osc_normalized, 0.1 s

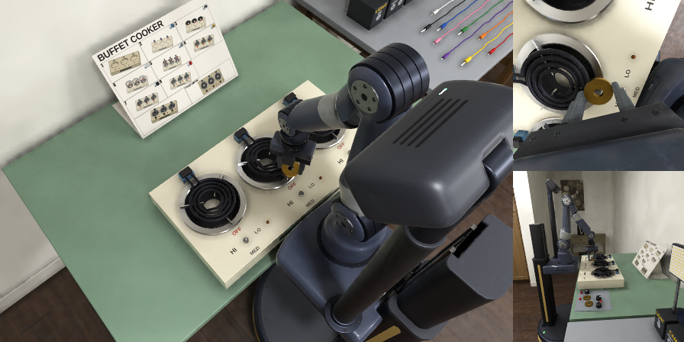R 305 -25 138, -1 -1 -100, -89 -45 1, 51. Base. Camera -62 429 1118, 37 -33 -87, -66 -75 0

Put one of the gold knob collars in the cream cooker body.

[-0.033, 0.176, -0.003, 0.000, 0.001, 0.023, 0.23, 0.000, 0.000, 0.000]
